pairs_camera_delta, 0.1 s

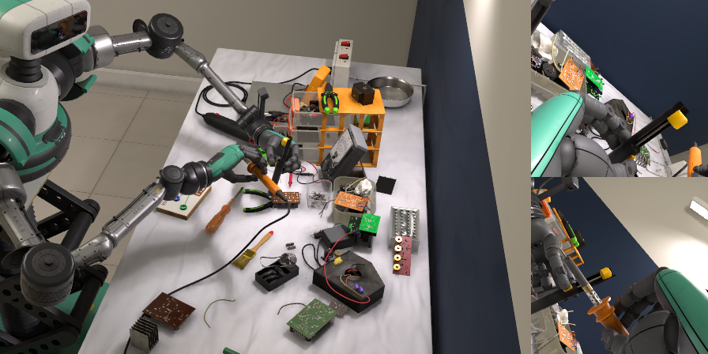R -22 -8 1684, 76 39 52, 38 -92 13, 12, tips 20 37 123, 21 67 127, 4 62 127, -13 54 120, -27 57 109. L 35 -31 1795, -15 56 -82, -97 -25 1, 17, tips 15 -31 125, 23 -64 125, 6 -62 125, -10 -41 60, -21 -40 54. Base. Camera 1181, 4 -80 -59

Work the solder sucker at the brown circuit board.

R: position x=-10 y=-8 z=-3 rotation rx=+8.2 ry=-4.1 rz=-2.4 grip=-12 thumb thumb_x=-2 thumb_y=+19 thumb_z=-8 index index_x=+0 index_y=-17 index_z=-5 middle middle_x=+0 middle_y=-5 middle_z=-2 ring ring_x=+1 ring_y=-1 ring_z=+0 little little_x=+0 little_y=+0 little_z=+0 | L: position x=-21 y=+11 z=-14 rotation rx=-0.3 ry=+9.6 rz=+3.0 grip=-15 thumb thumb_x=+0 thumb_y=-5 thumb_z=-1 index index_x=+0 index_y=+2 index_z=+0 middle middle_x=+0 middle_y=+3 middle_z=-1 ring ring_x=+0 ring_y=+0 ring_z=+0 little little_x=+0 little_y=+0 little_z=+0 | base forward=+0 left=+0 turn_left=+0.0
